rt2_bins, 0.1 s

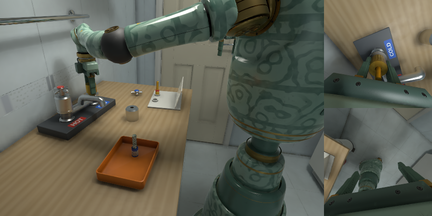R 414 -231 204, 0 0 -100, 0 -100 0, 110. L 528 482 95, 0 0 -100, -100 -1 0, 40. Base. Camera -266 698 409, 72 -53 -45, -58 -81 3

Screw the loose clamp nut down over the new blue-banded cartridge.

0 128 128 128 128 128 128 0 128 128 128 128 128 88 186 128 128 128
